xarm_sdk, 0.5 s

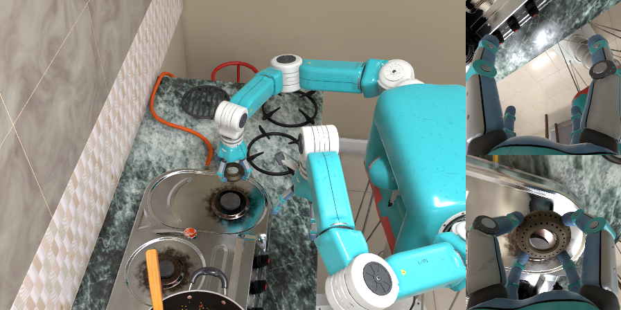R 501 -181 143, -1 0 -100, -75 66 1, 66, tips 0 -41 123, 39 0 123, 0 38 123, -37 0 123. L 347 120 340, 0 0 -100, 0 -100 0, 126, tips 0 73 123, 73 0 123, 0 -73 123, -73 0 123. Base. Camera 549 844 1299, -3 -68 -73, -100 6 -1
right.set_servo_cartesian([500.7, -180.5, 143.0, 179.6, -0.2, -131.1])
right.set_gripper_position(444)
right.move_thumb(0.0, -40.9, 122.9)
right.move_index(39.0, 0.0, 123.0)
right.move_middle(0.0, 38.4, 122.9)
right.move_ring(-37.1, 0.0, 122.8)
left.set_servo_cartesian([347.4, 119.6, 340.1, 179.8, -0.2, 0.0])
left.set_gripper_position(850)
left.move_thumb(0.0, 72.7, 123.1)
left.move_index(72.8, 0.0, 123.1)
left.move_middle(0.0, -72.8, 123.1)
left.move_ring(-72.8, 0.0, 123.1)
base.move(0.0, 0.0, 0.0)

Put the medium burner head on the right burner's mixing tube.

right.set_servo_cartesian([512.9, -108.8, 133.1, 179.7, 0.2, -123.6])
right.set_gripper_position(344)
right.move_thumb(0.0, -24.8, 119.2)
right.move_index(13.0, 1.0, 115.9)
right.move_middle(3.0, 14.4, 115.9)
right.move_ring(-14.1, 1.0, 115.8)
left.set_servo_cartesian([347.1, 119.9, 340.1, 179.7, -0.2, 0.0])
